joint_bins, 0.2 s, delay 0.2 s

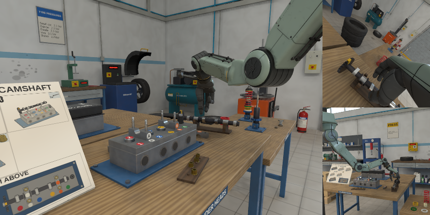R joints 12 34 69 -26 -76 45, 749 -218 954, -1 0 -100, 55 -84 0, 42, tips 19 26 148, 30 86 150, 8 87 150, -14 48 80. Torso joints 747. Camera 11 483 1138, 84 -52 -17, -53 -85 -1

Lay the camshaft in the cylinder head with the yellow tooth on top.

128 128 125 127 130 131 93 128 128 128 128 128 128 128 128 128 128 128 128 128
